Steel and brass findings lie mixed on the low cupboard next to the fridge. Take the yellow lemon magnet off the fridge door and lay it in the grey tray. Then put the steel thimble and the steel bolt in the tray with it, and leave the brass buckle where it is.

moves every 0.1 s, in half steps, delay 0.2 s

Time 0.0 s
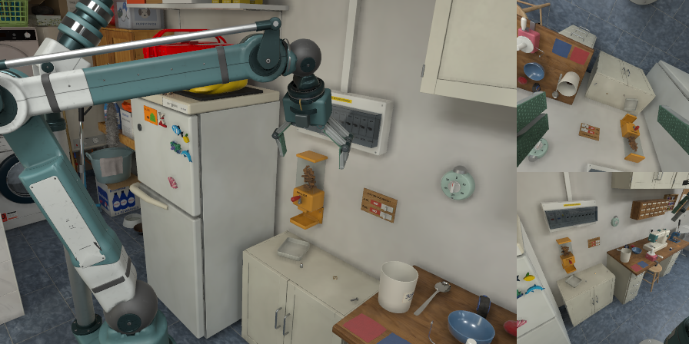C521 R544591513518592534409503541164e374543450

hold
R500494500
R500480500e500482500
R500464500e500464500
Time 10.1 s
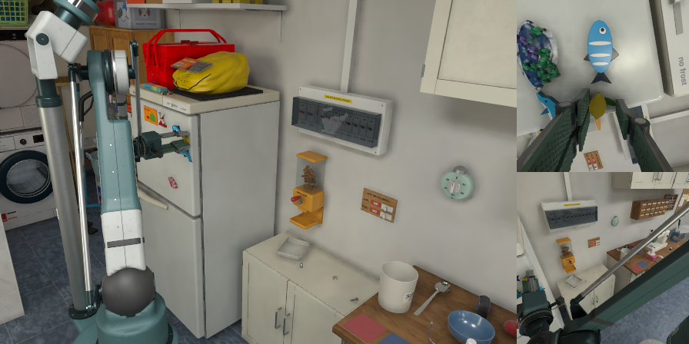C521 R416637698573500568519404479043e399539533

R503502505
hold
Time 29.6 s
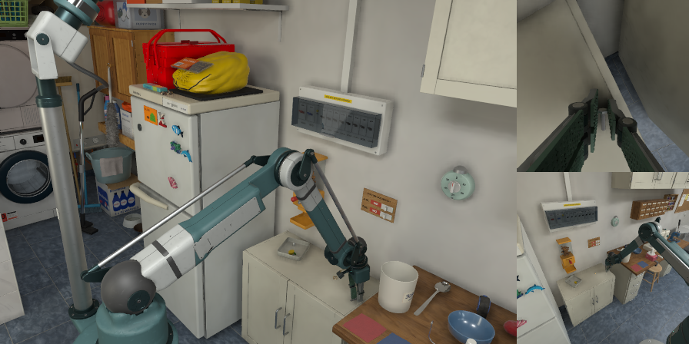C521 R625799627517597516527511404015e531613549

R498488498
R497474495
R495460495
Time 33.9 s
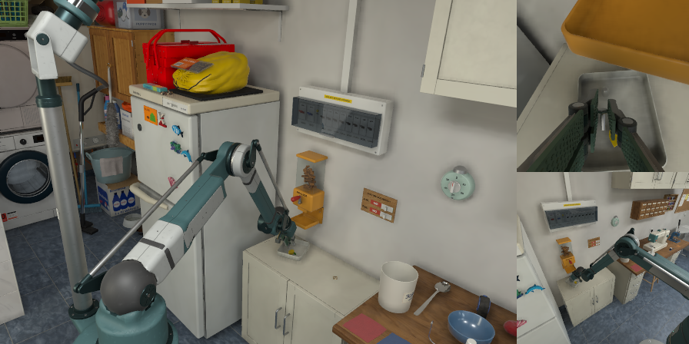C521 R552792729524582551587505451015e485624590

R502508502
hold
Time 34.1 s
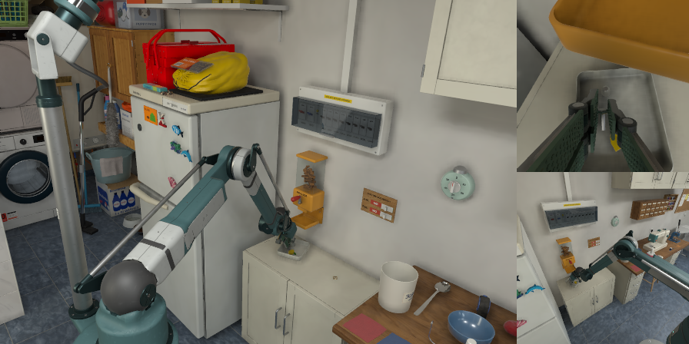C521 R552795730524583550587505451015e486626591

R500500500
hold
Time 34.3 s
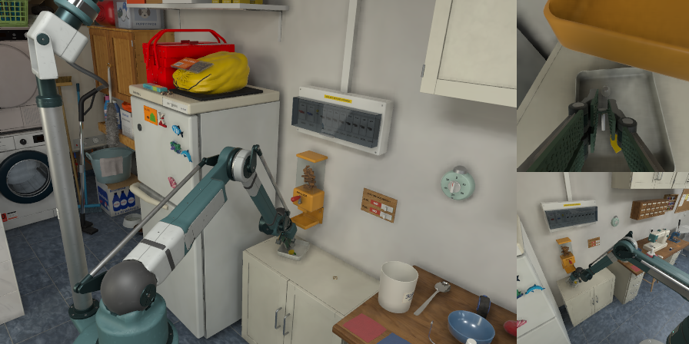C521 R553795730524583550587505451015e486627591

hold
hold
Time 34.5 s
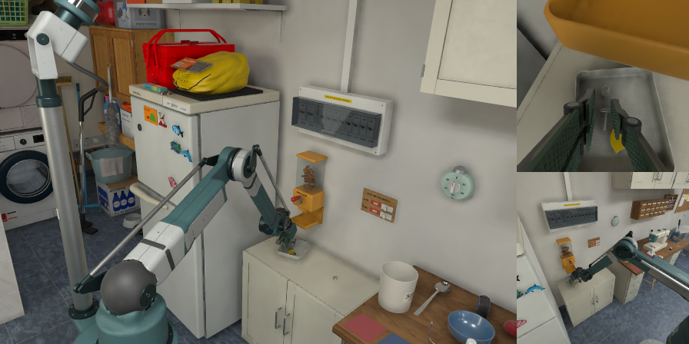C521 R553795730524583551587505451027e486627591

hold
R496480491502500498500
R491460484507500497500
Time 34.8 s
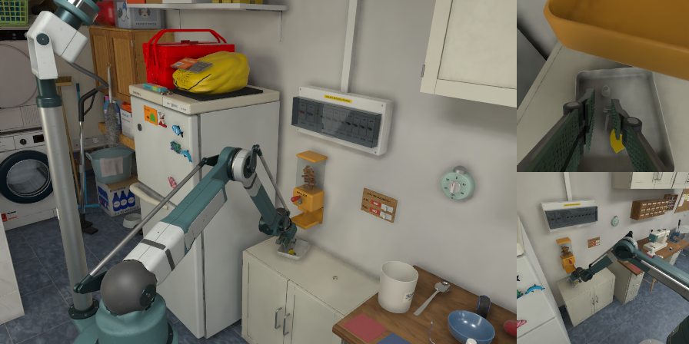C521 R553795730524583551587505451027e486627591

R488448473507500495500
R487450466507500495513
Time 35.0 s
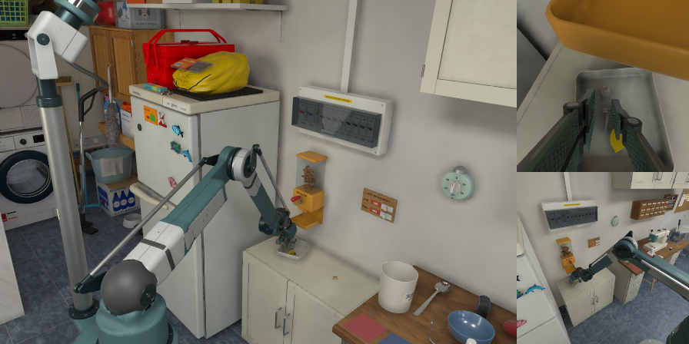C521 R552792729524582552587505451027e485622589

R481446450507500497500
R476448435507500497527
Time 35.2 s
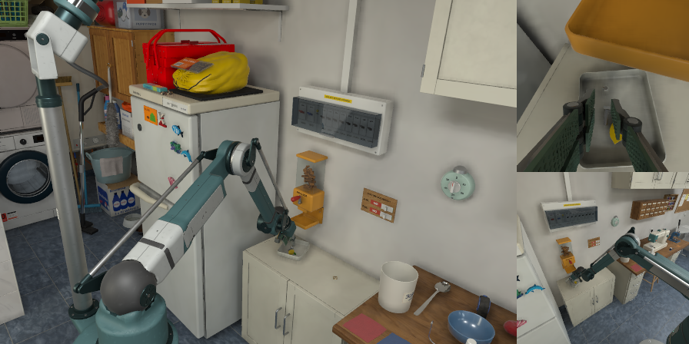C521 R550785725526579555587505451027e484615587

R471450422507500497500
R468450417507500497533
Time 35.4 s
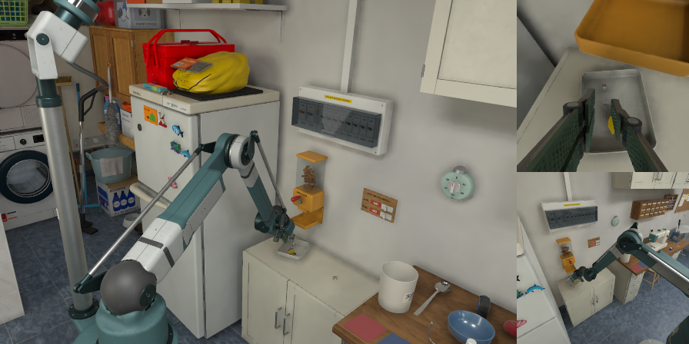C521 R548780720527578557587505451027e483606584

R469454421505500497500
R473462430503500497505
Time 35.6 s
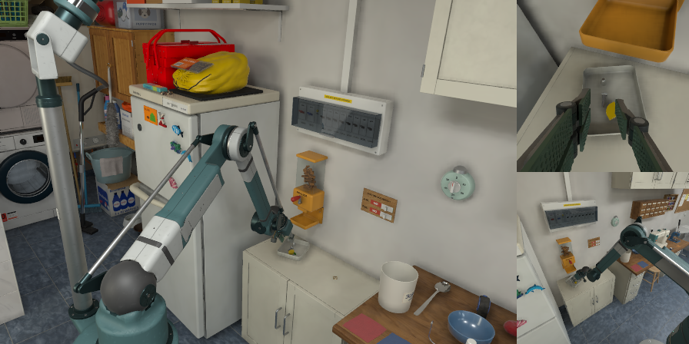C521 R544773708528575560587506452065e482597580

R481474448
R487482466500500500500
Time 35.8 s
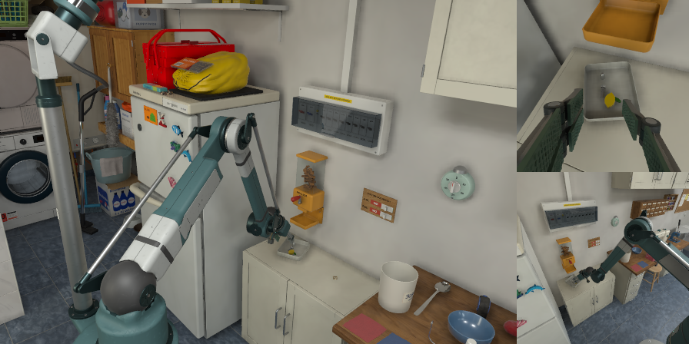C521 R541770702529574561587506452069e480591576

R496492483
hold
